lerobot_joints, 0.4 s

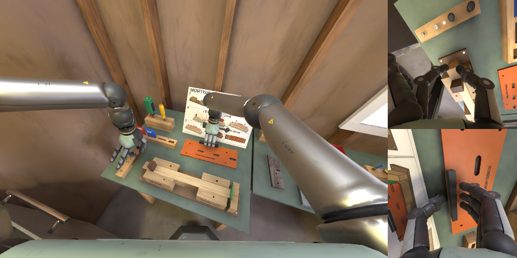R joints 90 -4 -140 40 -61 51 -24, 612 -92 878, -28 7 -96, -92 25 29, 28, tips 0 -23 145, 23 22 147, 0 22 147, -23 22 147. L joints 114 46 -124 114 -73 10 -72, 466 274 993, -6 6 -100, 69 -72 -8, 13, tips 0 16 145, 23 -102 129, 0 -15 146, -23 -96 134. Torso joints 797. Base. Camera 135 2 1523, 68 1 -74, 1 -100 0
{"right_j1.pos": 89.8, "right_j2.pos": -4.1, "right_j3.pos": -140.0, "right_j4.pos": 40.0, "right_j5.pos": -61.0, "right_j6.pos": 51.1, "right_j7.pos": -24.2, "right_grip.pos": 22, "right_thumb_x.pos": 0.0, "right_thumb_y.pos": -23.0, "right_thumb_z.pos": 145.1, "right_index_x.pos": 23.0, "right_index_y.pos": 22.3, "right_index_z.pos": 146.8, "right_middle_x.pos": 0.0, "right_middle_y.pos": 22.4, "right_middle_z.pos": 146.9, "right_ring_x.pos": -23.0, "right_ring_y.pos": 22.1, "right_ring_z.pos": 146.9, "left_j1.pos": 113.9, "left_j2.pos": 45.7, "left_j3.pos": -124.0, "left_j4.pos": 114.2, "left_j5.pos": -72.9, "left_j6.pos": 10.0, "left_j7.pos": -71.6, "left_grip.pos": 10, "left_thumb_x.pos": 0.0, "left_thumb_y.pos": 16.2, "left_thumb_z.pos": 144.7, "left_index_x.pos": 23.0, "left_index_y.pos": -102.4, "left_index_z.pos": 129.2, "left_middle_x.pos": 0.0, "left_middle_y.pos": -14.6, "left_middle_z.pos": 146.5, "left_ring_x.pos": -23.0, "left_ring_y.pos": -96.4, "left_ring_z.pos": 134.5, "t1.pos": 796.9, "forward.pos": 0.0, "left.pos": 0.0, "turn_left.pos": 0.0}

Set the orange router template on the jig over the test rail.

{"right_j1.pos": 89.4, "right_j2.pos": -4.4, "right_j3.pos": -140.5, "right_j4.pos": 39.3, "right_j5.pos": -60.8, "right_j6.pos": 51.6, "right_j7.pos": -24.3, "right_grip.pos": 23, "right_thumb_x.pos": 0.0, "right_thumb_y.pos": -23.3, "right_thumb_z.pos": 145.6, "right_index_x.pos": 23.0, "right_index_y.pos": 21.3, "right_index_z.pos": 146.3, "right_middle_x.pos": 0.0, "right_middle_y.pos": 21.4, "right_middle_z.pos": 146.3, "right_ring_x.pos": -23.0, "right_ring_y.pos": 22.2, "right_ring_z.pos": 147.0, "left_j1.pos": 112.5, "left_j2.pos": 47.4, "left_j3.pos": -125.0, "left_j4.pos": 109.8, "left_j5.pos": -71.8, "left_j6.pos": 10.3, "left_j7.pos": -60.2, "left_grip.pos": 11, "left_thumb_x.pos": 0.0, "left_thumb_y.pos": 16.1, "left_thumb_z.pos": 144.8, "left_index_x.pos": 23.0, "left_index_y.pos": -102.7, "left_index_z.pos": 128.9, "left_middle_x.pos": 0.0, "left_middle_y.pos": -14.2, "left_middle_z.pos": 146.2, "left_ring_x.pos": -23.0, "left_ring_y.pos": -101.0, "left_ring_z.pos": 130.2, "t1.pos": 797.9, "forward.pos": 0.1, "left.pos": 0.0, "turn_left.pos": 0.0}
